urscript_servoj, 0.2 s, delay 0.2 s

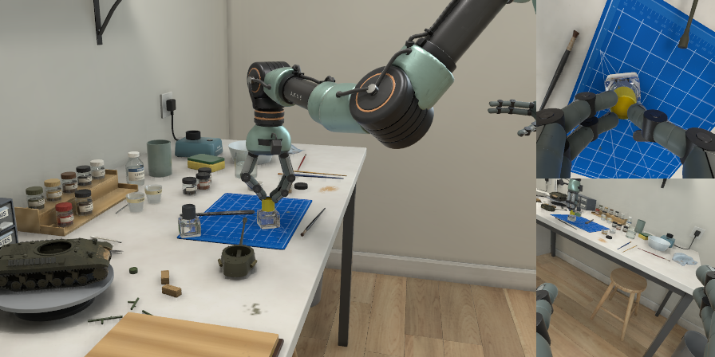R joints 12 38 52 121 -90 -37, 498 -357 899, 36 92 -15, 90 -30 33, 126, tips 0 -75 146, 12 74 147, -12 74 147. L joints 8 36 89 35 -96 -113, 456 448 820, 1 2 -100, 37 93 2, 8, tips 0 10 141, 12 -15 145, -12 -14 145. Torso joints 743. Camera -452 976 1162, 83 -48 -28, -50 -86 0
servoj([0.2144, 0.6677, 0.9075, 2.1053, -1.5643, -0.6512]) # right
rq_move(0) # right
set_thumb([0.000, -0.075, 0.146]) # right
set_index([0.012, 0.074, 0.147]) # right
set_middle([-0.012, 0.074, 0.147]) # right
servoj([0.1448, 0.6213, 1.5449, 0.6046, -1.6808, -1.9693]) # left
rq_move(239) # left
set_thumb([0.000, 0.010, 0.141]) # left
set_index([0.012, -0.015, 0.145]) # left
set_middle([-0.012, -0.014, 0.145]) # left
set_torso([0.743])

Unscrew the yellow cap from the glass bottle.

servoj([0.2164, 0.6662, 0.9074, 2.1019, -1.5632, -0.6491]) # right
servoj([0.1411, 0.6113, 1.5116, 0.6049, -1.6626, -1.1084]) # left
rq_move(255) # left
set_thumb([0.000, -0.013, 0.128]) # left
set_index([0.012, 0.008, 0.135]) # left
set_middle([-0.012, 0.009, 0.134]) # left
